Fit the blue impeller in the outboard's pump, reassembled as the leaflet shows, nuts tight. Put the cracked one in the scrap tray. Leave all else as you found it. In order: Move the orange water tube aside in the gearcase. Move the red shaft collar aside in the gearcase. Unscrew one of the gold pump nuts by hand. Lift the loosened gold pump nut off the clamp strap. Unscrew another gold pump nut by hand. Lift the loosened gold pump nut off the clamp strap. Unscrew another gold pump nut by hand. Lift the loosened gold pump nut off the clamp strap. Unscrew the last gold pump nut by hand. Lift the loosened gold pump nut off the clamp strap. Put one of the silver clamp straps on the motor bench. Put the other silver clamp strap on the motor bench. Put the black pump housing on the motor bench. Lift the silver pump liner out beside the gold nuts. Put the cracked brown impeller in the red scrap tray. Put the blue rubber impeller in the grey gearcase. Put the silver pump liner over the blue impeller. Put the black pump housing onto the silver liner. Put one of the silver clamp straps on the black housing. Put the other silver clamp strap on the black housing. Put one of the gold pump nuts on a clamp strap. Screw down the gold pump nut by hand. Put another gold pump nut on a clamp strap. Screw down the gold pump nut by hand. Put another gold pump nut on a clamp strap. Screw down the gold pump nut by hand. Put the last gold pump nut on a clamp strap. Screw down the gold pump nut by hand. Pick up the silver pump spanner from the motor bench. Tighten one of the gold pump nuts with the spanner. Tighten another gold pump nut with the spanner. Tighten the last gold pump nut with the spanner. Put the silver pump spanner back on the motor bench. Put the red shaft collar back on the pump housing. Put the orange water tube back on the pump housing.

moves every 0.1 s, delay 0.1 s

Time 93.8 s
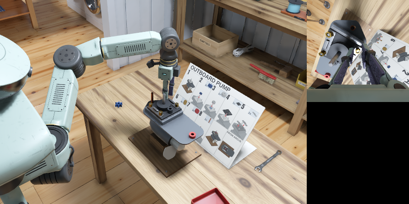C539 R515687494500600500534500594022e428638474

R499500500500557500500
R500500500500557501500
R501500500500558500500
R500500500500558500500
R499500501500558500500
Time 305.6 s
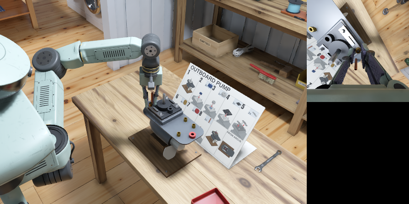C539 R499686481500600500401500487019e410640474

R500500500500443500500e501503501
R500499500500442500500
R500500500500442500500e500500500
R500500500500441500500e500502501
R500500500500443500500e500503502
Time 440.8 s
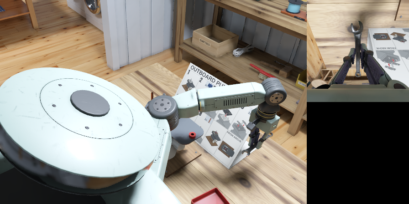C539 R599707444501600501440500580014e508660434

R456452492e464473495
R456453494e464477493
R456455497
R455456500
R455457503
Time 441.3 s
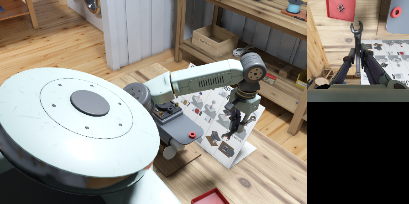C539 R575681440501600501440500580014e487646430

R455459505
R460465507
R466473507
R474483507e484491491
R482492506e487492492
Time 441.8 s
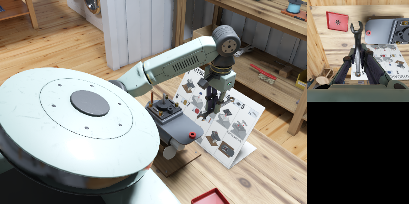C539 R551659442501600500440500580014e472639425

R491497504
hold
hold
hold
hold
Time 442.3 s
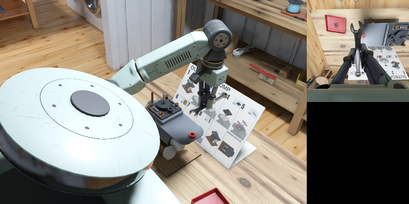C539 R546657443500600500440500580014e469637423

B500504500
B500510500
B500517500
B500524500
B500529499
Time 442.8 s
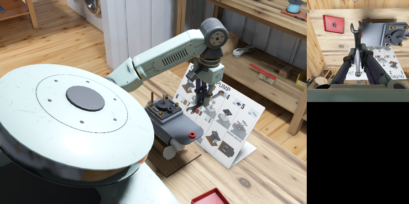C539 R543657447500600500440500580014e466637426

B500533499
B499537500
B499539500
R499499500 B500540499
B500539499
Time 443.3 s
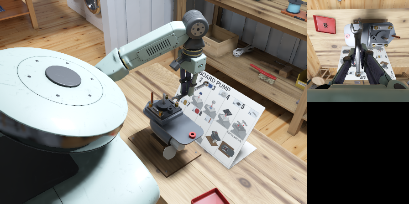C539 R531657463500600500440500580014e455637440

B500537500
B500535500
B500531499
B500525499
B500520500
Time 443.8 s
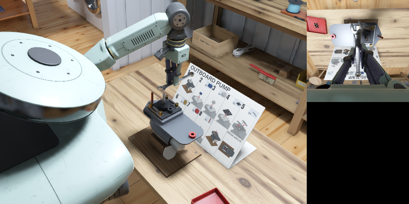C539 R520657476500600500440500580014e443637456

B500513500
B500506500
hold
hold
hold
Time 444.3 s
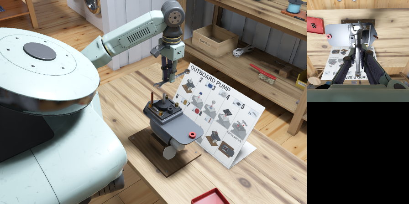C539 R517657481500600500440500580014e439637461

hold
R501500498500492500500
R502500497500483500500
R502501495500474500500
R503503494499466500500e498497498
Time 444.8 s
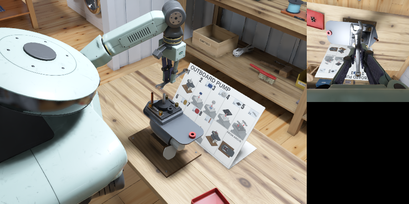C539 R517657480500600500431500572014e439636460

R503505492499457500500e500503502
R504507491500451500500e499503501
R505508490500447500500e499501500
R505508490500446500500e499502501
R504509491500446500500e499502501
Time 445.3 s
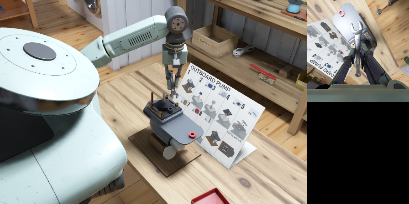C539 R519660476500600500400500498014e438635459

R504509492500445500500e499502500
R504509491500445500500e499501500
R504508491500446500500e498500499
R504509491500445500500e499501500
R504509491500445500500e499503501
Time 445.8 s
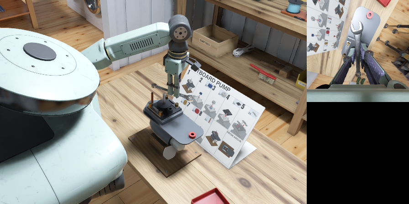C539 R521665470500600500459500409014e438636459

R504510492500445500500e500504503
R504510492500445500500e500501501
R504510492500445500500e499502501
R503509492500446500500e499500499
R503510492500445499500e499500499
